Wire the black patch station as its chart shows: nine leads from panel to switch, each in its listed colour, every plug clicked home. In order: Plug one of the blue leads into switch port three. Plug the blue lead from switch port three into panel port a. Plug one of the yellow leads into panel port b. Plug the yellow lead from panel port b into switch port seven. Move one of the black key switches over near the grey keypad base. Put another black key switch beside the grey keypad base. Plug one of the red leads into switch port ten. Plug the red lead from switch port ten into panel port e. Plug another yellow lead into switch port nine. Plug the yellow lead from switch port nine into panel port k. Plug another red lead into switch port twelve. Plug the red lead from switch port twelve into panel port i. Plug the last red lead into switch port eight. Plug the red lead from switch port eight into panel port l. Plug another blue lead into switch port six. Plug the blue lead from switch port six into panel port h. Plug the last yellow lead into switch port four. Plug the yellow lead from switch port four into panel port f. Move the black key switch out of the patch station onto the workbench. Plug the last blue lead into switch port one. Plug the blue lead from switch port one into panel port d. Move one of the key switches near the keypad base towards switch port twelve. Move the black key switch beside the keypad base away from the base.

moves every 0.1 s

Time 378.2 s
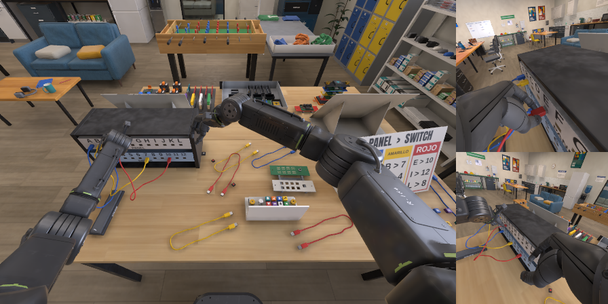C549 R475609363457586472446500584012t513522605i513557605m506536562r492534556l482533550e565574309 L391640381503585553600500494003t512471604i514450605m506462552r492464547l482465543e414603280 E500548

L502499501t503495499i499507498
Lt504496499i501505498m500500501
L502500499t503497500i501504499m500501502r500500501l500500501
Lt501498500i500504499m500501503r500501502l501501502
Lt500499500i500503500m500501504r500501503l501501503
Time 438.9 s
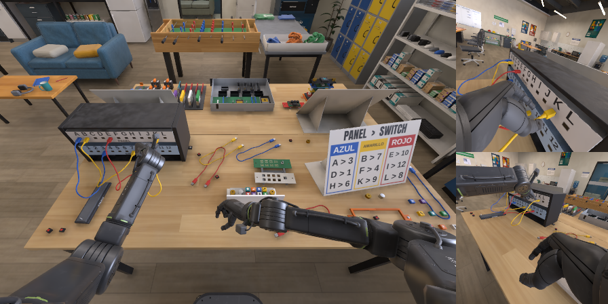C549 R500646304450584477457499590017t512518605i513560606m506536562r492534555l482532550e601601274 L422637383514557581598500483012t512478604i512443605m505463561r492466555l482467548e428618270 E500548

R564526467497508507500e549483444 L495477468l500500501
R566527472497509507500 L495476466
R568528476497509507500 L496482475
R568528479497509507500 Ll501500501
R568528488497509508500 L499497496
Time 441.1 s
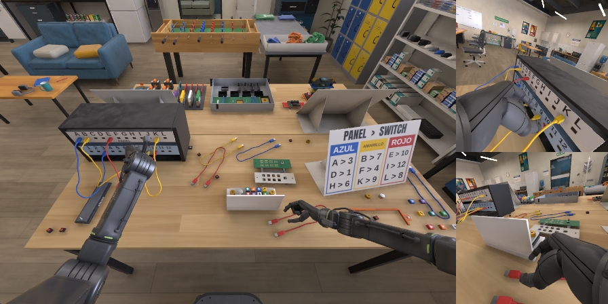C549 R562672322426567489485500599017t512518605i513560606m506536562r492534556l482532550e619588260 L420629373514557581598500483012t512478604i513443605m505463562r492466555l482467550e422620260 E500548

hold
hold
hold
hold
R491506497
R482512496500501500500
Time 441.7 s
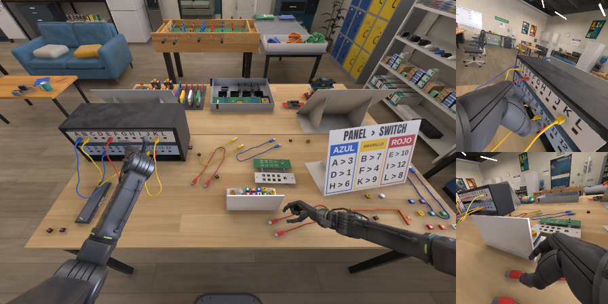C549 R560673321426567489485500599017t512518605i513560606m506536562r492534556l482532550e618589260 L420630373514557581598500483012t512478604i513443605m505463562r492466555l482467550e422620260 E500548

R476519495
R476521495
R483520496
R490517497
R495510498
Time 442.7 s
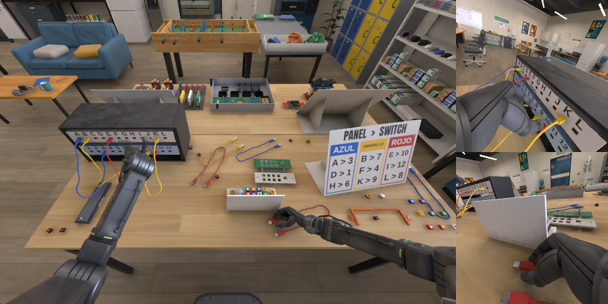C549 R552682320427567489486500599010t512523605i512556606m506536562r492534556l482533550e612598260 L420630373514557581598500483012t512478604i513443605m505463562r492466555l482467550e422620260 E500548

Rt500506500i501493500
Rt500506500i501493500
Rt500506500i501493500
Rt500504499i500495499
Rt501510497i502489497r500500499
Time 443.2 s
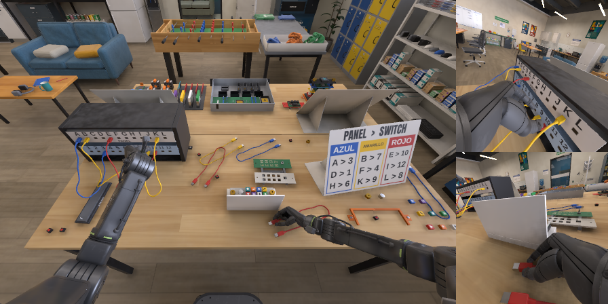C549 R552682320427567489486500599003t512528605i513551606m506536562r492534555l482533550e612598260 L420630373514557581598500483012t512478604i513443605m505463562r492466555l482467550e422620260 E500548

Rt501515495i502484495m500500498r500500497l500500498
Rt502516495i503483494m500500497
Rl501500498
Rm500500497r500500498l501500498
Rr500500498
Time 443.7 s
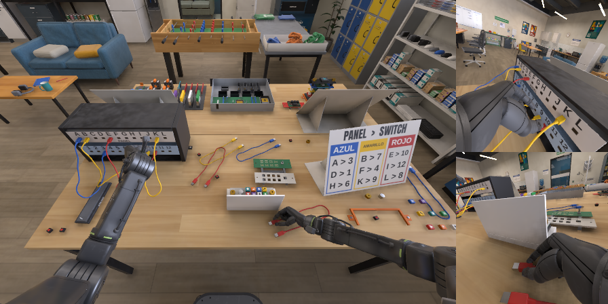C549 R552682320427567489486500599002t512528605i514549606m506536558r492534552l483533547e612598260 L420630373514557581598500483012t512478604i513443605m505463562r492466555l482467550e422620260 E500548

hold
Rm500500497r500500498l500500498
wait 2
Rm500500498r500501498l500501499
R499499499 L500500497t500504500i500497500
R500496499 L501504491
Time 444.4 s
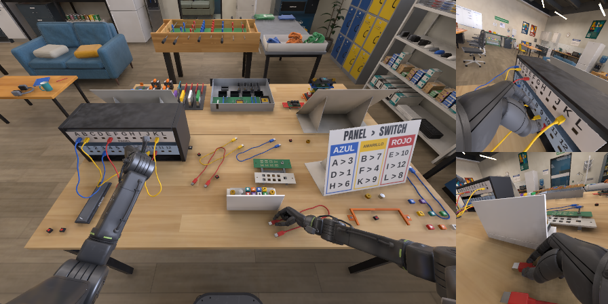C549 R552682320426567489486500599002t513528605i514549606m506536554r492534549l482534544e612598260 L420630373514557581598500483013t512479604i513443605m505463562r492466555l482467550e422620260 E500548

R500493499m500501499r499501499l500501499 L502510482
R501488500 L506516472e497507475
R501482499 L512521465500502500500
R502475499 L525524460499505500500
R503471497r500501499l500501499 L538525459498508500500
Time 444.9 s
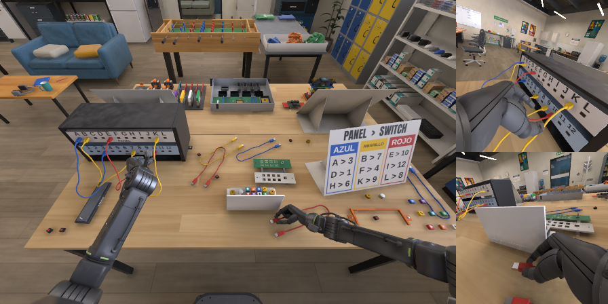C549 R553677320427567489486500599003t513528605i514549606m506537553r491535548l482535543e616594260 L424637361516558580598500480017t512482604i513440605m505463562r492466555l482467550e422623249 E500548

R503473488 L549524461497511501500e509508467
R504477475 L555523463496512501500e509506472
R506478461 L558522465496513501500e510505476
R509477456 L560521465496514501500e513504478
R519480467 L560520466496514501500e514504480
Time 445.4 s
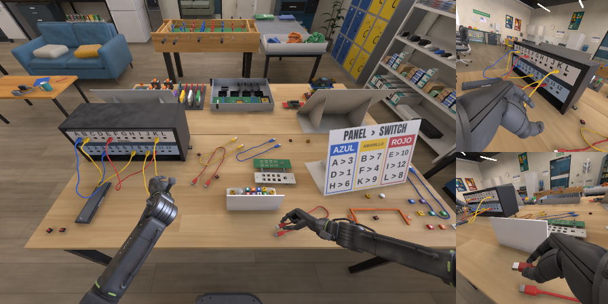C549 R555666309427567490486500599003t513528605i514549606m506537553r492536547l482535543e623585250 L448647345528562573593501464017t512482604i513440605m505463562r492466555l482467550e426626236 E500548

R528486486 L560520466496514502500e515504482
R527494512 L560521467496514502500e516504484
R520501531 L560522467496514502500e516503485
R511504539 L560521468495515502500
R505504537 L560520468495515502500
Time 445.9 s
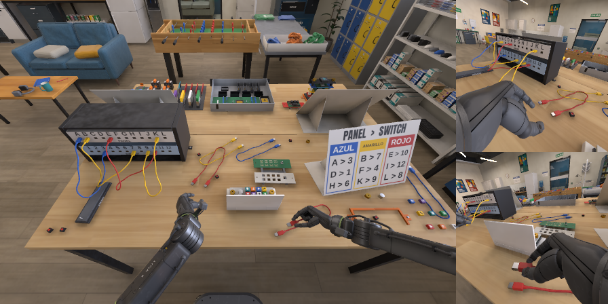C549 R565664314426567489486500599003t513528605i514549606m506537553r492536547l482535543e625581252 L476657330540568562583501445017t512482604i513440605m505463562r492466555l482467550e433628229 E500548

R503502530 L561519469496517503500
R502501522 L562517469496519503500e516503499
R501500513 L564516472495522504500e513503507
L565515475495524505500e514503514
L566513479495527506500e516503519
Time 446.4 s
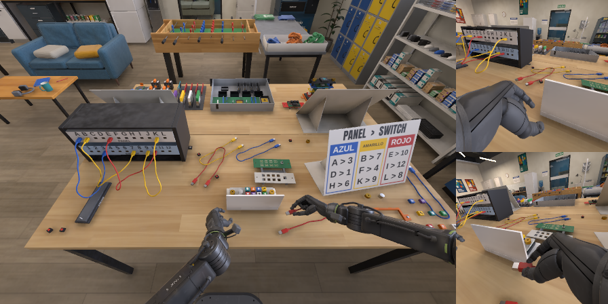C549 R566664323426567489486500599003t513528605i514549606m506537553r492536547l482535543e622583259 L504665317551574543564501423017t512482604i513440605m505463562r492466555l482467550e441629229 E500548

L565512481495528507500e518503524
L561510483495527507500e519502526
L556509485496525507500e519501526
L549507487497522506500e519499525
L542507489498519505500
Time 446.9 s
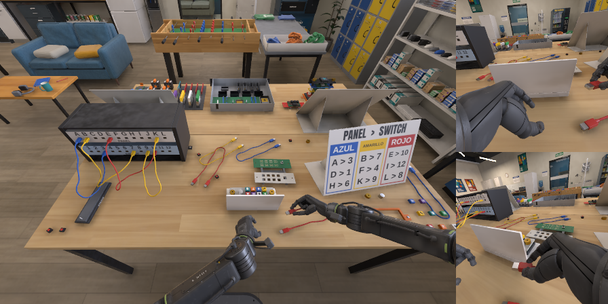C549 R566664323426567489486500599003t513528605i514549606m506537553r492536547l482535543e622583259 L531670309554582518530501405017t512482604i513440605m505463562r492466555l482467550e450630239 E500548

L533505491498516504500
L526504493499512504500
L515502495499508502500
hold
L500499499500501500500
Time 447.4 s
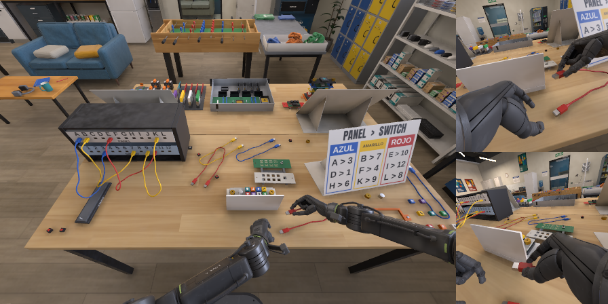C549 R566664323426567489486500599003t513528605i514549606m506537553r492536547l482535543e622583259 L542672306552585507514500401017t512482604i513440605m505463562r492466555l482467550e455629244 E500548

hold
hold
L505500504500503500500
L511500508500506500500
L514499512500507500500
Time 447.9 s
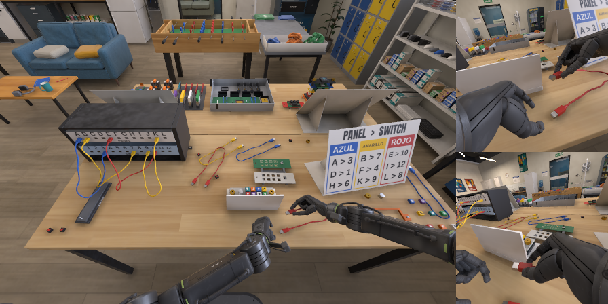C549 R566664323426567489486500599003t513528605i514549606m506537553r492536547l482535543e622583259 L544672308552585505510500400017t512482604i513440605m505463562r492466555l482467550e456629246 E500548

L514499511500507500500
L509499507
hold
hold
hold
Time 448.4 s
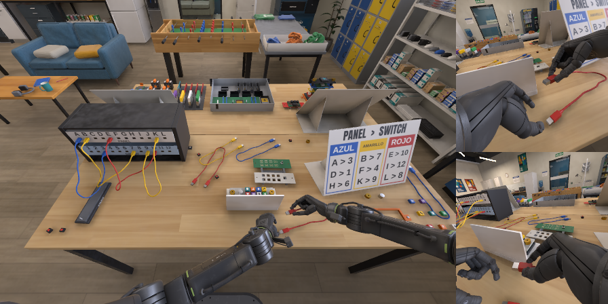C549 R566664323426567489486500599003t513528605i514549606m506537553r492536547l482535543e622583259 L547672310552585503505500400017t512482604i513440605m505463562r492466555l482467550e458628250 E500548

hold
Le497499506
Le492497519
Le487493533
Le485489542
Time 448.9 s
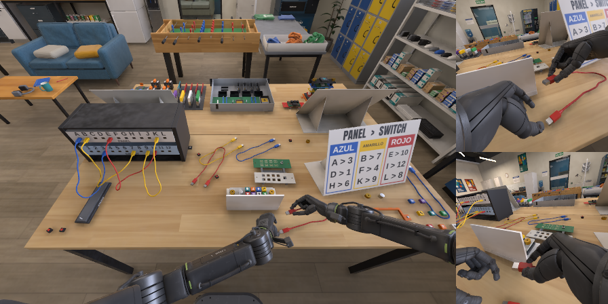C549 R566664323426567489486500599003t513528605i514549606m506537553r492536547l482535543e622583259 L548672310552585503505500400017t512482604i513440605m505463562r492466555l482467550e456627256 E500548

Le487484546
Le490481546
L504504499500499500500e502484534
L512510499500497500500e517491515
L519516498499494500500e530496501
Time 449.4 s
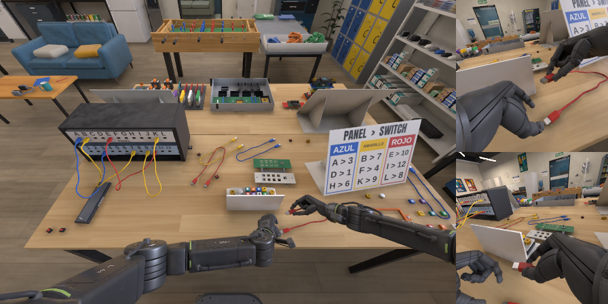C549 R566664323426567489486500599003t513528605i514549606m506537553r492536547l482535543e622583258 L550674310553585504507501400017t512482604i513440605m505463562r492466555l482467550e455621271 E500548

L523520498499493500500e537497495
L519521498500495500500e533497495
L512518499500497500500e524496497
L504512499e514497499
L500506499e507498500
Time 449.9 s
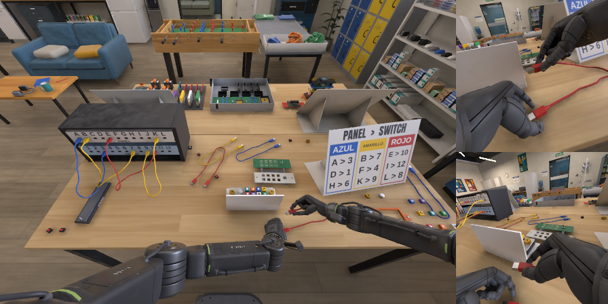C549 R565664323426567489486500599003t513528605i514549606m506537553r492536547l482535543e622583258 L556682310552585507513500401017t512482604i513440605m505463562r492466555l482467550e466620269 E500548

Le503499501
Li500499500
Lt500495500i500504500
hold
hold
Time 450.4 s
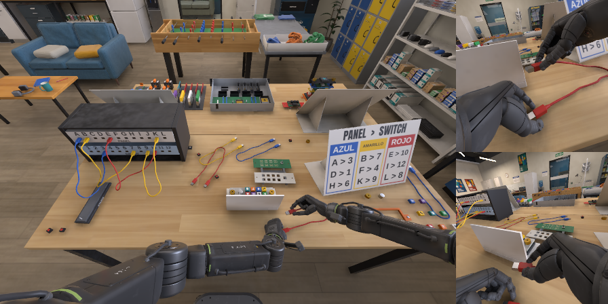C549 R566664323426567489486500599003t513528605i514549606m506537553r492536547l482535543e622583258 L557682310552585507514500401012t512478604i513443605m505463562r492466555l482467550e467619270 E500548

Lt500496500i500504500
Lt500497500i500504500
Lt500497500i500504500
Lt500497500i500504500
Lt500496500i500504500
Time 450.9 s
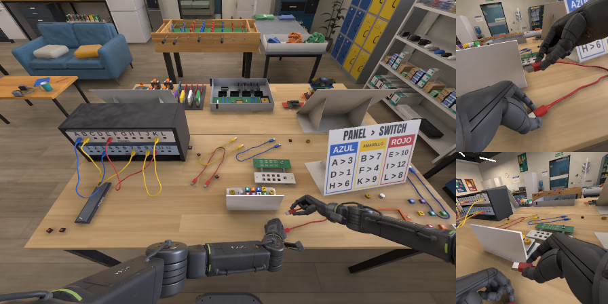C549 R566664323426567489486500599003t513528605i514549606m506537553r492536547l482535543e622583258 L557682310552585507514500401006t513474604i513448605m505463562r492466555l482467550e467619270 E500548

Lt500496500i501504500
Lt500497499i500503499
Lt501492497i502509497m500500498r500500498l500500499
Lt501486495i502515494m500500497l500500498
Lt502485495i503515494r500500497
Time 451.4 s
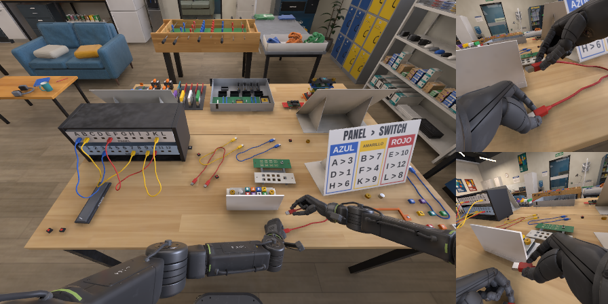C549 R566664323426567489486500599003t513528605i514549606m506537553r492536547l482535543e622583258 L556682310552585507514500401003t513472604i513450605m505463560r492466554l482467549e467619270 E500548

Lt502485495i503515494m500500497l501500498
Lr500500498l501500498
Lm500500497r500500498
Lr500500498l500500498
hold
Lm500500498r500500498l500500498
hold
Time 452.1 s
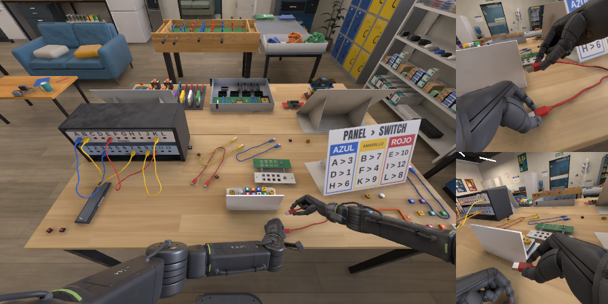C549 R566664323426567489486500599003t513528605i514549606m506537553r492536547l482535543e622583258 L557682310552585507514500401003t513472604i515450605m505463555r492466550l482467545e467619270 E500548

R500495500 L499498499
R500487501 L499495499m500499498r500499498l500499499
R501476502 L498490499
R501468503 L497485499
R502459506 L497478499
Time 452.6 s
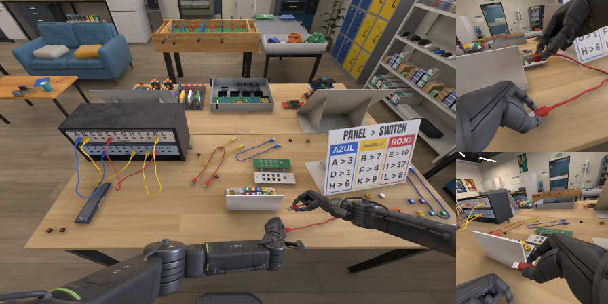C549 R566656324426567489486500599003t513528605i514549606m506537553r492536547l482535543e624578258 L556679310552585507514500401003t513472604i515450605m505462553r492466548l482466544e465619270 E500548

R502451509 L496472499
R504448513 L499466499501500498500
R505448516 L503462498501500496500t503485495r499499499l500499499e493496509
R507453518 L508457498501500493500e495495510
R507458519 L512450497501500491500e498495510
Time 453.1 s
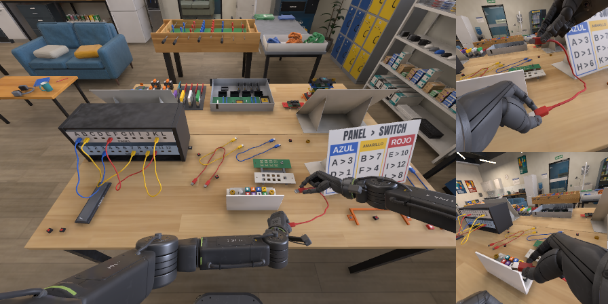C549 R569635331426567489486500599003t513528605i514549606m506537553r492536547l482535543e628565257 L558663310556582508514500401003t513472604i515450605m505462553r491465547l482465543e461619273 E500548

R506470515 L516444497502500490500e502495508
R503483508 L521440497502500488500e508494507
L527442496502500488500e515493505
L532447495502500487500e522491506
L532454495502500488500e524486511
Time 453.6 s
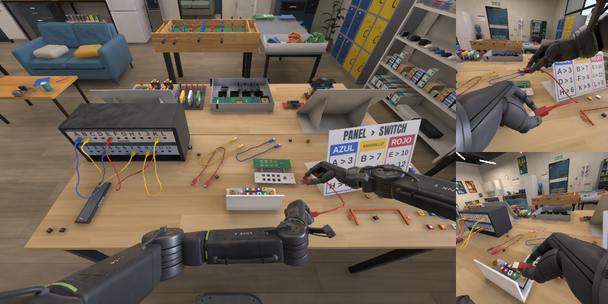C549 R570629334426567489486500599003t513528605i514549606m506537553r492536547l482535543e628562257 L569638309570571510514500401003t513472604i515450605m505462553r491465547l482465543e465616276 E500548

L531461495502500489500e524485511
R498498504501502500500 L513466500501500492500t504485494r500499500e510489511
R497495511501507499500 L488469506e489489520
R497492521500513498500 L463467512e468486529
R496489530500518497500 L448464516500499499500e456481534
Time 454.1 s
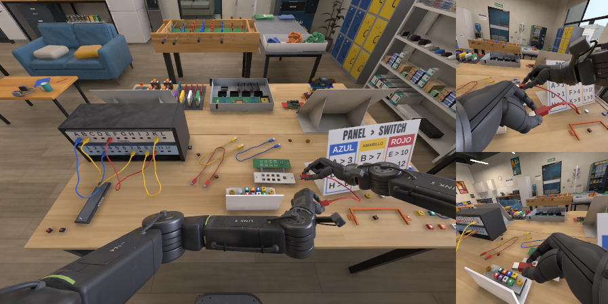C549 R570628340426568497496500600003t513528605i514549606m506537553r492536547l482535543e627561258 L568623311576565511514500401003t515472604i515450605m505462553r491464547l482465543e465610284 E500548

R495485538500523497500 L441461519e450480530
R494479543500528497500 L439460520500499500500e448476527
R495470545500532497500e481452541 L440460519e448476522
R497460544500534496500e477447540 L442461519e449476516
R497452535498534495500e478450529 L446464517500499500500e452479510
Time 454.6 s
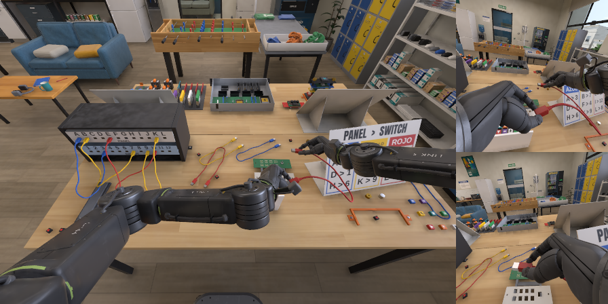C549 R568616360434570527538500592003t513528605i514549606m506537553r492536547l482536543e622546272 L543606319576564512515500401003t515471604i515450605m505462553r491464547l482465543e443601294 E500548

R495444523497533495500e481456518 L451467515e457480506
R494448501497527495500e493472501 L457472512e462482503
R494457479498517497500e507490484 L463475510501499500500e467483502
R495469466498508498500e516505474 L474482507t501486495
R497478464499503500500e518512471 L486490503
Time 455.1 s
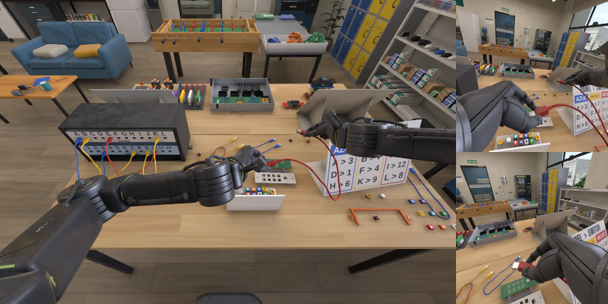C549 R568597357449574543565500576003t513528605i514549606m506537553r492536547l482535543e622536271 L527595325576564513517500401003t514472604i515450605m505462553r491464547l482465543e427593296 E500548

R498487472e513511478
R498494485500500500500e507508489
hold
hold
hold
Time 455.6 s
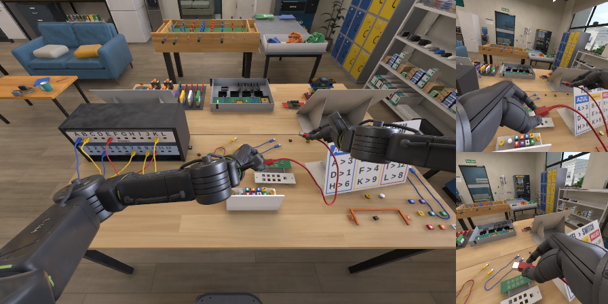C549 R567595353449574544565500576003t513528605i514549606m506537553r492536547l482536543e625539265 L526595325576564513517500401003t514471604i515450605m505462553r491464547l482465543e426592296 E500548

hold
R499499497
hold
L499499498
L499499498
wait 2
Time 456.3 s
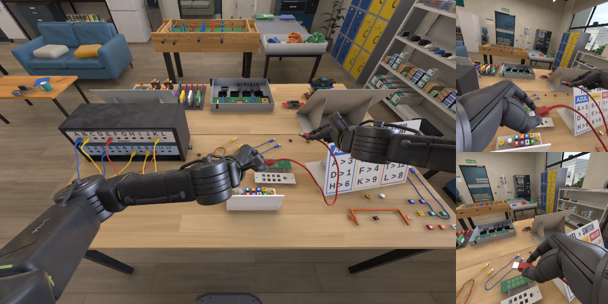C549 R567595352449574544565500576003t513528605i514549606m506537553r492536547l482535543e625540265 L527595325576564513517500401003t514471604i515450605m505462553r491464547l482465543e426593296 E500548

hold
B500502501
B501508503
B502517505
B503526507
B504534510
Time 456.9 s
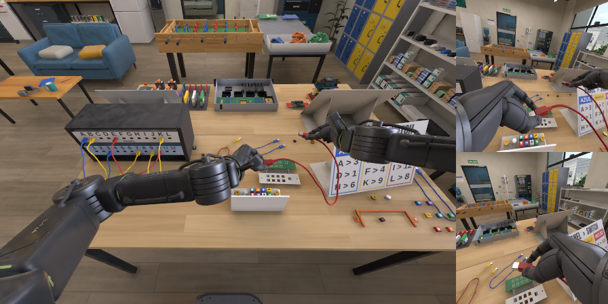C549 R566595352448574544565500576003t513528605i514549606m506537553r492536547l482535543e622539266 L525595325575564513517501401003t514471604i515450605m505462553r491464547l482465543e423593296 E500548

B505542513
Lt503486495 B506549515
B506554516
B506559518
B507563519
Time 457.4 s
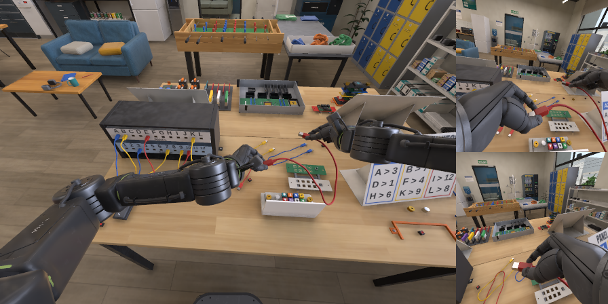C549 R566595352449574543565500576003t513528605i514549606m506537553r492536547l482535543e624539265 L526595325575564513517500401003t515472604i515450605m505462553r491464547l482465543e425593296 E500548

L498499498500500500500 B507566520
B507568521
B508570522
B508570521
B507568521
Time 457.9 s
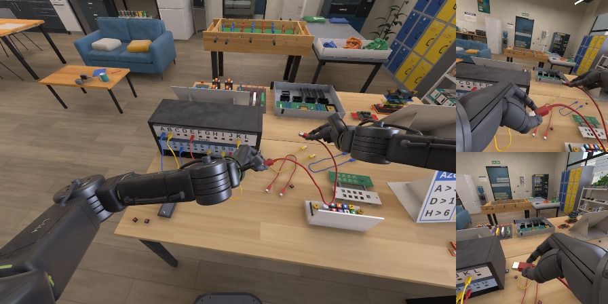C549 R567595352449574543565500576003t513528605i514549606m506537553r492536547l482535543e625540265 L526595325575564513517500401003t515472604i515450605m505462553r491464547l482465543e426593296 E500548

B507565520
B507562519
B506558518
R501499499 L501499499 B506553516
B505547514
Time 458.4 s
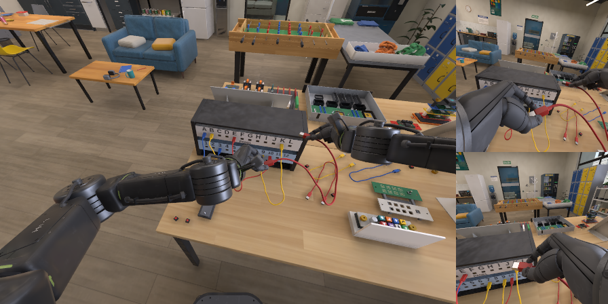C549 R567595352449574544565500576003t513528605i514549606m506537553r492536547l482535543e626540265 L527595325576564513517500401003t515472604i515450605m505462553r491464547l482465543e427593296 E500548

B505540512
B504532510
B503524508
B502516505
hold
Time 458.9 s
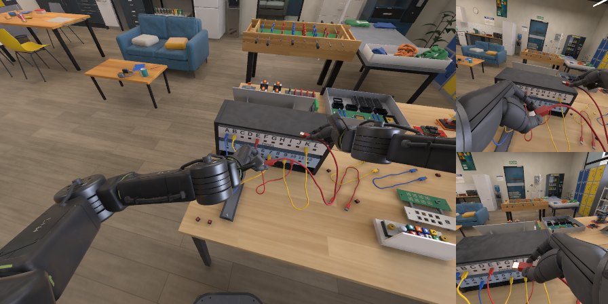C549 R567595352449574544565500576003t513528605i514549606m506537553r492536547l482535543e626540264 L527595325576564513517500401003t515472604i515450605m505462553r491464547l482465543e427592296 E500548

hold
hold
hold
hold
hold
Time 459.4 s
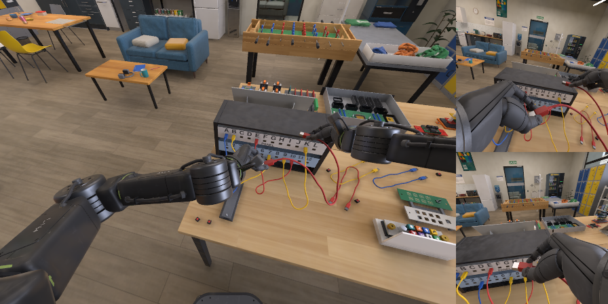C549 R567595352449574544565500576003t513528605i514549606m506537553r492536547l482535543e624540265 L526595325575565513517500401003t515472604i515450605m505462553r491464547l482465543e425592296 E500548

hold
hold
hold
hold
Re500504501
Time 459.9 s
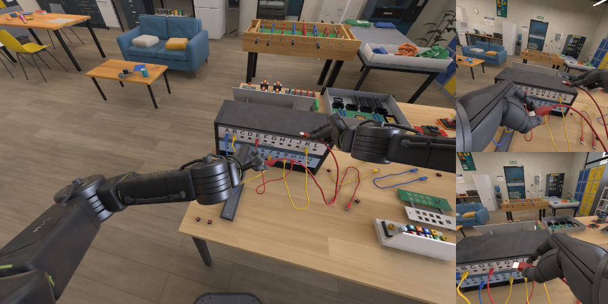C549 R567595352449574544565500576003t513528605i514549606m506537553r492536547l482535543e625540265 L527595325575564513517500401003t515472604i515450605m505462553r491464547l482465543e426592296 E500548

R498499499e503515499
Re504523498
Re504526497
Re504527496
Re503525496
